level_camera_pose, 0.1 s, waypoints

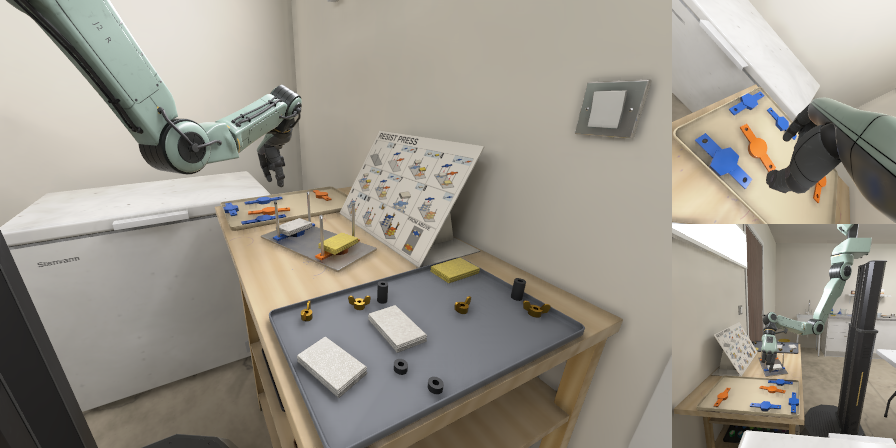R -205 243 1010, 8 100 5, -59 1 81, 38, tips 19 17 149, 19 95 150, 8 52 90, -13 48 80. Base. Camera 373, -1 37 93, 100 2 0
R449561502508600505441501581038t500500500i500500500m500500500r500500500 B500500500

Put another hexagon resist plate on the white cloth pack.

R436568529509599505452500588038
